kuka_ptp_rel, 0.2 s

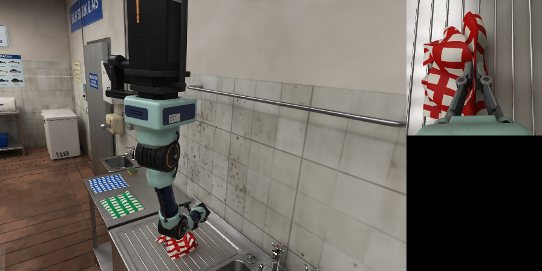R joints 79 11 67 39 -65 105, 214 -417 73, 61 -14 -78, -29 -96 -5, 5. Torso joints 551. Base. Camera -565 571 985, 54 -80 -27, -82 -57 4

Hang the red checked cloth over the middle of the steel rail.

PTP_REL {A1 1.29, A2 5.10, A3 -11.82, A4 2.08, A5 5.42, A6 -7.02}
GRIP(0.0)
